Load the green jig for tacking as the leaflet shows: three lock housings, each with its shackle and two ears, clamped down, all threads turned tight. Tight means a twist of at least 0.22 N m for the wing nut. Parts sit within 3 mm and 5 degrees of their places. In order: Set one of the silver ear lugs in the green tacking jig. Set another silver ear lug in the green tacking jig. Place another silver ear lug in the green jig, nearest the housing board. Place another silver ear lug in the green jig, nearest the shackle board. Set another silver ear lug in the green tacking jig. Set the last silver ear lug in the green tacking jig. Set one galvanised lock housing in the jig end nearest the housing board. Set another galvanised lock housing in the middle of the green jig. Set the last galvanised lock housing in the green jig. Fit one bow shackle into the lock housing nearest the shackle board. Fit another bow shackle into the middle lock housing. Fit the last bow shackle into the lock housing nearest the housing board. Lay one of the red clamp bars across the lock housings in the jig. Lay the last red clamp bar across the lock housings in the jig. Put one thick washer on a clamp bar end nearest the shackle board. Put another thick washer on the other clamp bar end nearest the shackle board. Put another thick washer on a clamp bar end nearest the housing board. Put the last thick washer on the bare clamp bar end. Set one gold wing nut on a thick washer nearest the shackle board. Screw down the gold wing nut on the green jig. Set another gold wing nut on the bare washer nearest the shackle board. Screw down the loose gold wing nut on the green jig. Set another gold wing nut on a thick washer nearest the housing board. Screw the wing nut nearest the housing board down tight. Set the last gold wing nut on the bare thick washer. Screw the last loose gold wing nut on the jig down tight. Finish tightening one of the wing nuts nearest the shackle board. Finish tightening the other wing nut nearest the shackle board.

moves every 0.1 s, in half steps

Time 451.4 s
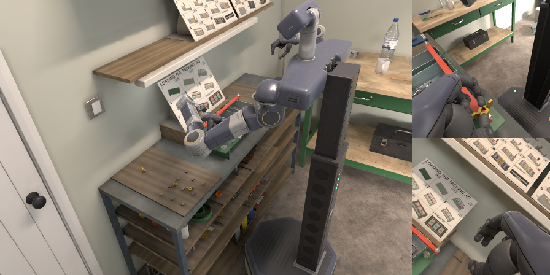C535 R589662671454587516418452530030t515524625i524569625m506569625r490540566l479540559e648700633 L502722571524591467419500442004t521467607i524442609m506455562r490457556l478459551e480682500

L500516503
hold
hold
hold
L503506500
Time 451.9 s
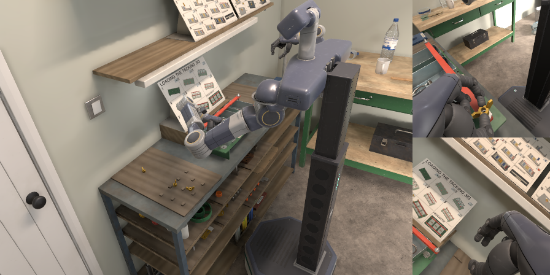C535 R589662671454587516418452530030t515524625i524569625m506569625r490540566l479540559e648700633 L502724572524591467419500442004t521467607i524442609m506455562r490457556l478459551e480683501

L504512502
L503512500
L500510497
L500508497
L500506497
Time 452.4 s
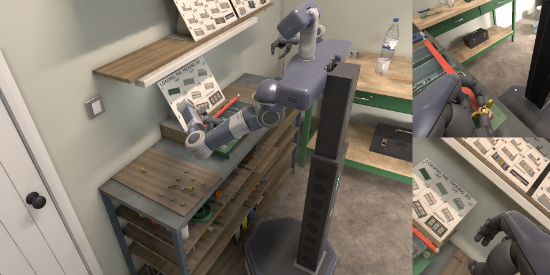C535 R589662671454587516418452530030t515524625i524569625m506569625r490540566l479540559e648700633 L502727572524591467419500442004t521467607i524442609m506455562r490457556l478459551e481685501

L500504497
hold
hold
Lt501494497i497509494
Lt499500500i500501500
Lt500502500i501499500
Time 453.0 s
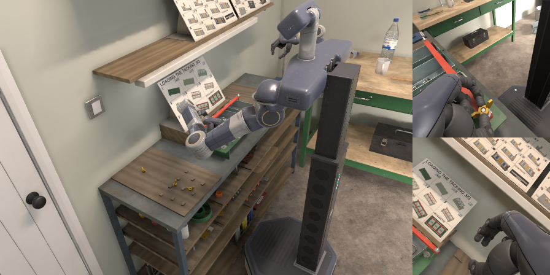C535 R589662671454587516418452530030t515524625i524569625m506569625r490540566l479540559e648700633 L502727572524591467419500442005t520468607i523441609m506455562r490457556l478459551e481685501

L500500500t500504501i501497500
Lt501504500i501496500
Lt499508501i500491499m500501503r500501502l500501501
Lt497513501i498485499m500501507r500503503l501503503
L502498496t495515508i496480507m500502507r500502506l500502505
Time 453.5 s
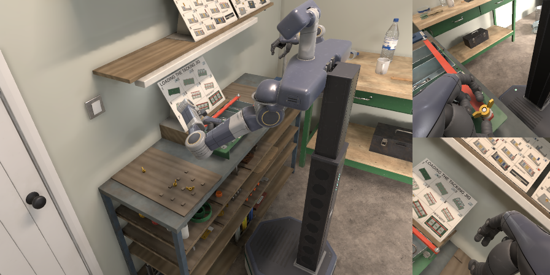C535 R589662671454587516418452530030t515524625i524569625m506569625r490540566l479540559e648700633 L502728572524591467419500442023t519480608i523428609m506457567r490459558l479461553e481685502

Lt497517515i496477517m500500506r500501504
Lt500515515i495487515m500500505l500500502
Lt500509508i495496506m500499504r500500502l501500502
Lt499503502i496499501
Lt499502500r500500502
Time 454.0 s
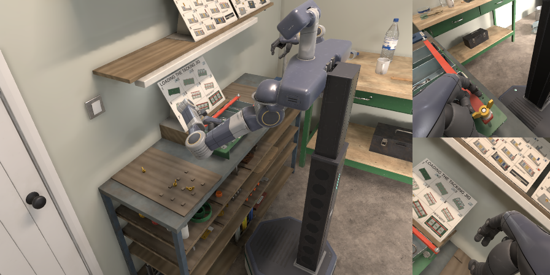C535 R589662671454587516418452530030t515524625i524569625m506569625r490540566l479540559e648700633 L502727572524591467419500442048t516496624i517410625m506456574r490460563l479461557e481685502

Lt498502500i497497500r500500502l500500502
Lr500500502
Lr500500502l500500502
Li498498500
Lr500500501
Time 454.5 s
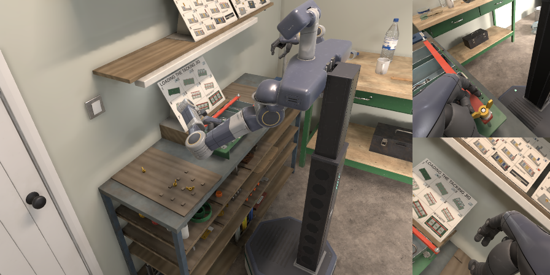C535 R589662671454587516418452530030t515524625i524569625m506569625r490540566l479540559e648700633 L502727572524591467419501442051t515498624i515409625m506456574r490460565l478461559e481685502

L500496500
L500490500
L502482499
L500476497e493484500
L498470494505500504500e493482490
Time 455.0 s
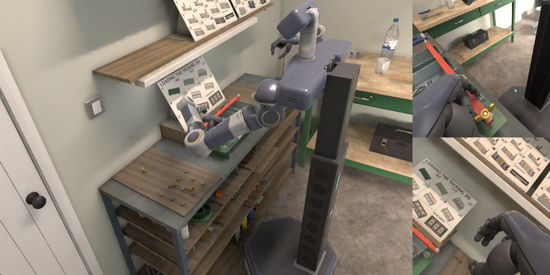C535 R589662671454587516418452530030t515524625i524569625m506569625r490540566l479540559e648700633 L502723572524591467419500442052t515498624i514407625m506456574r490460566l478461560e480683501

L495468489510500508500i501501500e495486479
L491470484518500512500
L485476479524498517500
L482482474527498520500
L480486472529500521500
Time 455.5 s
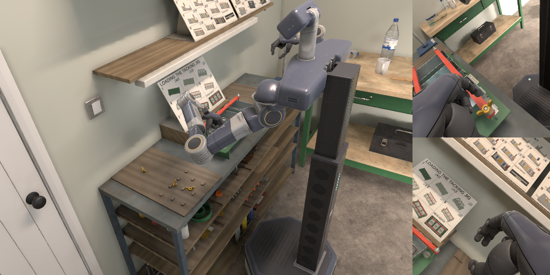C535 R589662671454587516418452530030t515524625i524569625m506569625r490540566l479540559e648700633 L497717568510599486419500441051t515498624i515408625m506456574r490460566l478461560e481682490

L480488475525500519500
L480490475520500515500
L485494482514500510500e511500468
L493496490506500505500
hold
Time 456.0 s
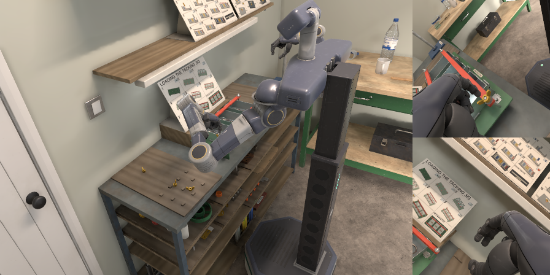C535 R589661671454587516418452530030t515524625i524569625m506569625r490540566l479540559e648700633 L493715564499600500419500441051t515498624i515408625m506456574r490460566l478461560e485683480

hold
L502500499
hold
hold
L502500499
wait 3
L491502491
L482506485
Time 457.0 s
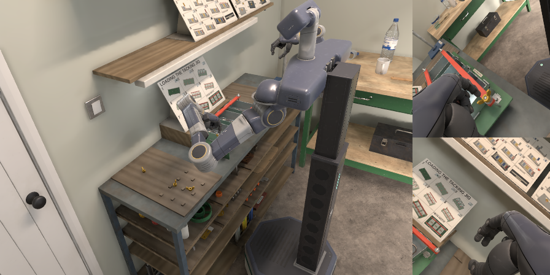C535 R589662671454587516418452530030t515524625i524569625m506569625r490540566l479540559e648700633 L493715565499600500419499441051t515498624i515408625m506456574r490460566l478461560e485683480

L481512487500500497500
L486518490
L494524495
L499524498
L501516504
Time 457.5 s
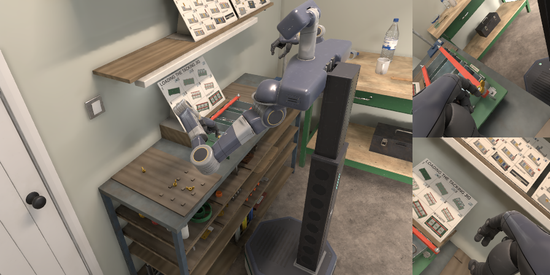C535 R589662671454587516418452530030t515524625i524569625m506569625r490540566l479540559e648700633 L489721562501600500419501441051t515498624i515408625m506456574r490460566l478461560e487686479

L498504511
L502500516
L505498521
L513498522
L521498522
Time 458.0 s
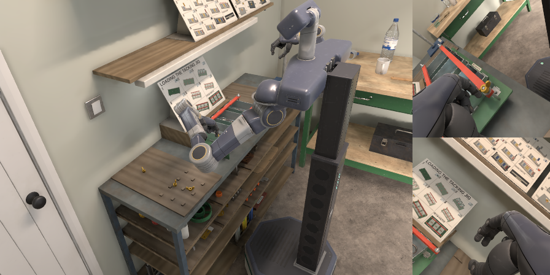C535 R589661671454587517418452530030t515524625i524569625m506569625r490540566l479540559e648700633 L489722566501600500419500441050t515498624i515411626m506456574r490460566l478461560e485686483

L528500515i499496499e496496508
L533500506i500495499
L531498493i500494499
L528498480
L519500472i501496500
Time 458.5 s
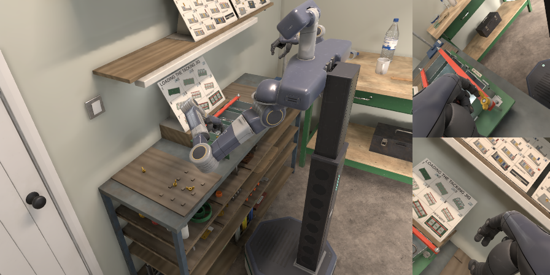C535 R589662671454587516418452530030t515524625i524569625m506569625r490540566l479540559e648700633 L497722568500600500419500441052t515498624i514408625m506456574r490460566l478461560e486687482

L509500467
L499500467i502499500
L490500468
L482500474i502502500
L473500482i501504501
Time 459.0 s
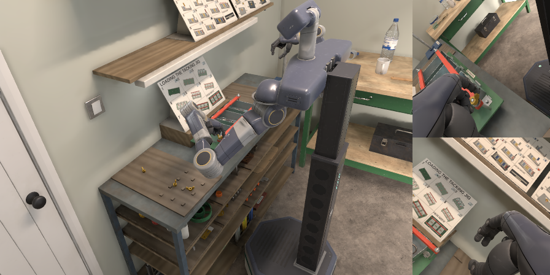C535 R589662671454587516418452530030t515524625i524569625m506569625r490540566l479540559e648700633 L496722560501600500419501441054t515498624i515403624m506456574r490460566l478461560e489688476

L470500492i501506501
L472500502i500507502
L476500514i500508501
L482500523i499509501
L492500530i499508501e483488524
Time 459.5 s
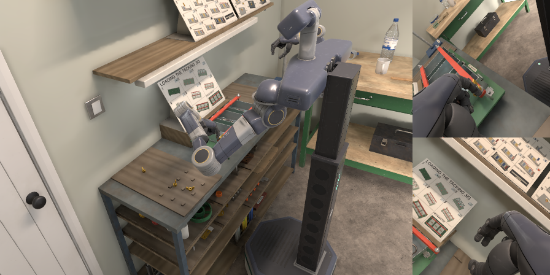C535 R589662671454587516418452530030t515524625i524569625m506569625r490540566l479540559e648700633 L489722562501600500419501442051t515498624i517409626m506456574r490460566l479461560e487687479

L501500533
L513498530i497500500
L522498524i497497499
L529500514i497494499
L533500506i499492499
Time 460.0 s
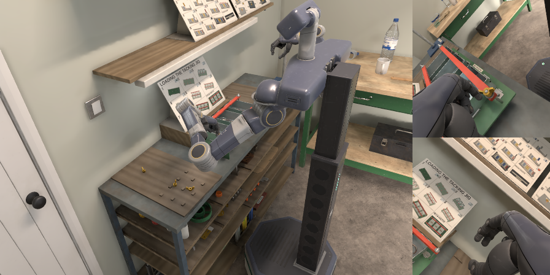C535 R589662671454588516418452530030t515524625i524569625m506569625r490540566l479540559e648700633 L492722569500600500419500441048t515498624i514416626m506456574r490460566l479461560e485686484

L531500493i499491499
L528500480i500492499
L519498472i501494499
L511498468
L500500466i502498500
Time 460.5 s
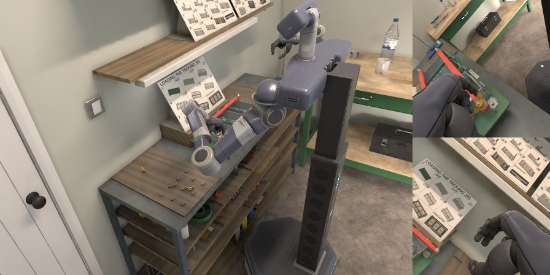C535 R589662671454587516418452530030t515524625i524569625m506569625r490540566l479540559e648700633 L497722566500600500419500441053t515498624i513406625m506456574r490460566l478461560e488688479

L490500468i503500500e508494477
L480500475i503502501
L475500481i502504501
L471500491i501506501
L471500503i501508502
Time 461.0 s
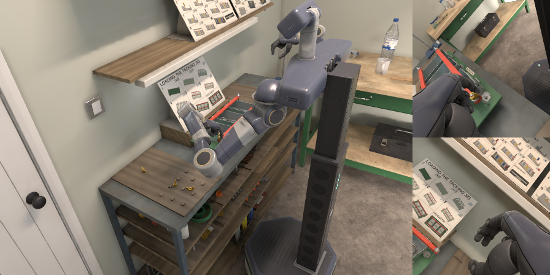C535 R589662671454587516418452530030t515524625i524569625m506569625r490540566l479540559e648700633 L494722560501600500419501441055t515498624i516402624m506456574r490460566l479461560e489687475

L476500514i500509502
L482500523i499509501
L491500529i498507501
L501500533i498504500
L515498531
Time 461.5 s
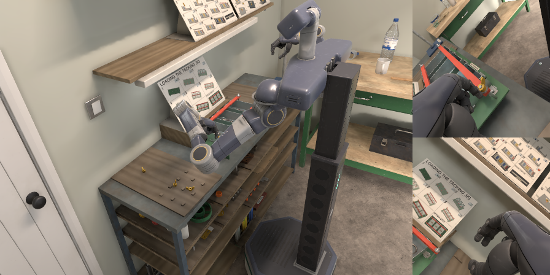C535 R589661671454587516418452530030t515524625i524569625m506569625r490540566l479540559e648700633 L489722565501600500419501442049t515498624i517413626m506456574r490460566l479461560e486686482

L523498526i498497499
L529500514i498494499e496498505
L532500504i498492499e499500498
L530500491i499491499
L529500482i500492499
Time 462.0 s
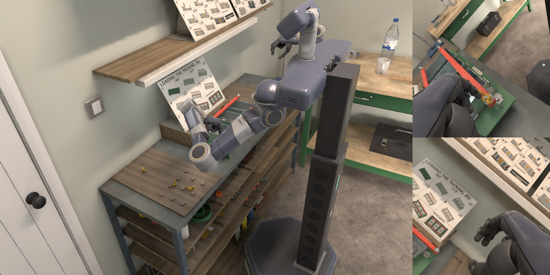C535 R589662671455588516418452530030t515524625i524569625m506569625r490540566l479540559e648700633 L495722569501600500419500441050t515498624i514411625m506456574r490460566l479461560e485687483

L520498473i500494499
L509498467i501496500
L497500465i502498500
L490500468
L482502474i502502501
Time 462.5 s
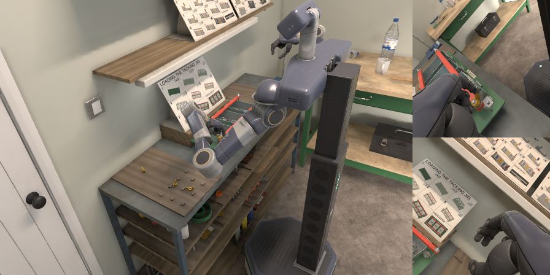C535 R589662671454587516418452530030t515524625i524569625m506569625r490540566l479540559e648700633 L497722562501600500419501441054t515498624i514402624m506456574r490460566l479461560e489688476

L475502481i502505501
L473500492i502507501
L471500503i501509501
L476502514i500509501e485486518
L482502523i499508501
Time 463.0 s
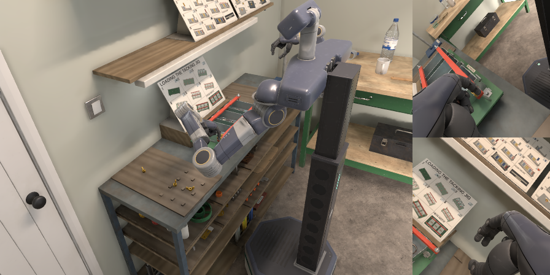C535 R589662671454587516418452530030t515524625i524569625m506569625r490540566l479540559e648700633 L490723561501600500419501442052t515498624i517406625m506456574r490460566l479461560e488687477

L490500527i499506501
L498498528
L505498521i498500500
Li497498500
L505500504i497496499
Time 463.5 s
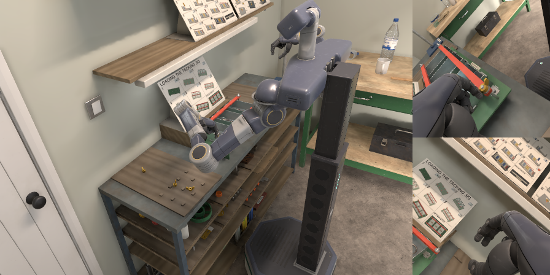C535 R589662671454588516418452530030t515524625i524569625m506569625r490540566l479540559e648700633 L489723566501600500419500442048t515498624i516415626m506456574r490460566l479461560e485686482

Li497494499
Li498493499
Li498492499
Li498492499
L503498500i499492499
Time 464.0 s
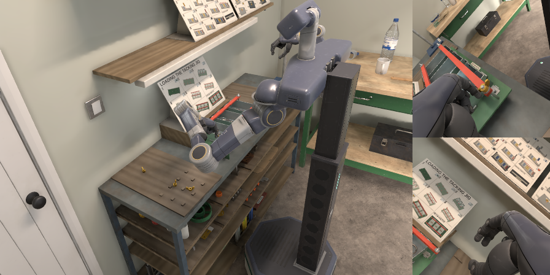C535 R589661671454587516418452530030t515524625i524569625m506569625r490540566l479540559e648700633 L489723566500600500419500442050t515498624i514411626m506456574r490460566l479461560e485686482

Li499492499
Lt500499500i499494499
L503498498t501495496i501505491
L503498493t502488489i501509486
L501488492t501488483i502511483
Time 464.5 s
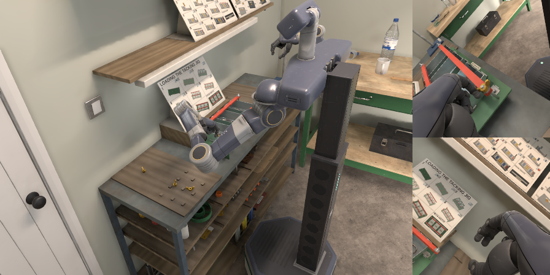C535 R589662671454587516418452530030t515524625i524569625m506569625r490540566l479540559e648700633 L489723566500600500419500441041t516492620i515416618m506456574r490460566l479461560e486686481

L500474493t500490486i501510489
L498464494t500490492i501511495
L498464490t499498500i500502500
L490478475500496500500t501489497i502510497m500500498r500500498l500499498e500486483
L479500456497492500500t500498499i500503500m500500501r500500501l501500500e510494466
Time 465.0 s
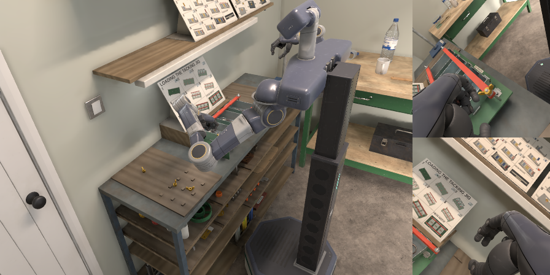C535 R589662671454587516418452530030t515524625i524569625m506569625r490540566l479540559e648700633 L488715563500600500420500441022t516479607i517428607m506456573r490460565l478461559e485683479

L470522440495484496500m500500501r500500501e524508454
L464538428493474493500t500501501l500500501e535518449
L459548421491468491500t500495499i501507498m500500499r500500499l500500499e544522445
L459552421491462491500t500499500i500499500m500501500r499500500l500500501e546522448
L460554423490458490500m500500501l500500501e547522455
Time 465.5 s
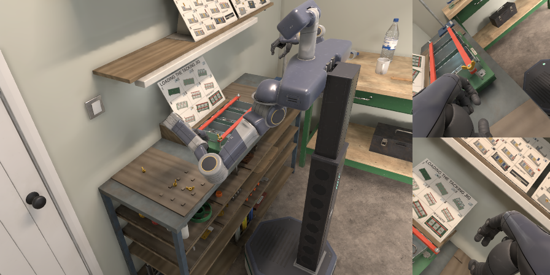C535 R589661671454587516418452530030t515524625i524569625m506569625r490540566l479540559e648700633 L478726544507600495437501422013t517474606i518435606m506457574r490460566l479461559e495687465

L459556424492458489500i499496501m500500501e545522463
L459556424492460489500e541518468
L462558424494462487500r501500500l500500499e537516476
L464556428495468489500e530514484
L466552434497474492500e522510489
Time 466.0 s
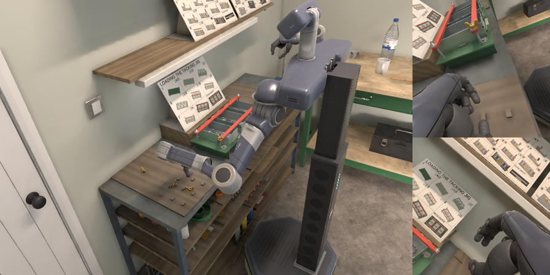C535 R589661671454587516418452530030t515524625i524569625m506569625r490540566l479540559e648700633 L469740526521598493467501406017t517476606i517431607m506457575r490460566l478461560e506692458

L473542448498484497500
L482530461
L489516478498498501500
L496506491
hold
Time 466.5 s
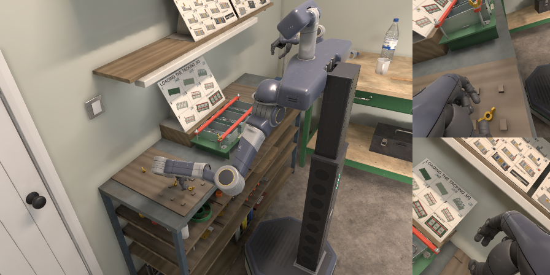C535 R589662671454587516418452530030t515524625i524569625m506569625r490540566l479540559e648700633 L463749515524597494477500403017t517476606i517431607m506457575r490460566l478461559e507693457

hold
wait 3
L501496502
hold
hold
L502502499
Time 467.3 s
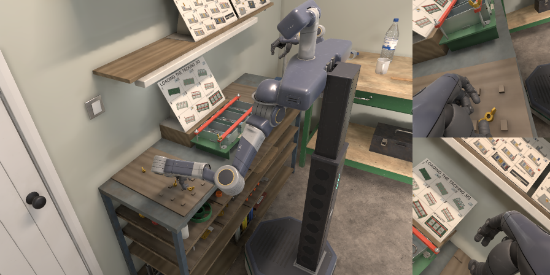C535 R589662671454587516418452530030t515524625i524569625m506569625r490540566l479540559e648700633 L463748515524597494477500403017t517476606i517431607m506457575r490460566l478461559e507693457

L504512502
L505526507500498500500
L503538505
L503544500
L502536499
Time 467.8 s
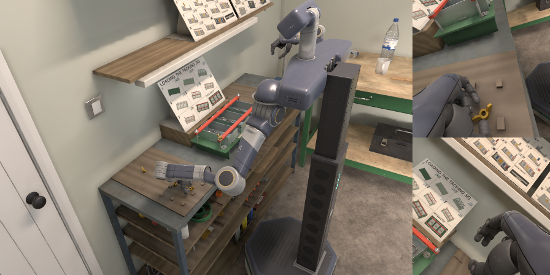C535 R589662671454587516418452530030t515524625i524569625m506569625r490540566l479540559e648700633 L463757516524597494478500403017t517476606i517431607m506457575r490460566l478461559e508696459

L503526500e500504503
hold
L502502499
hold
hold
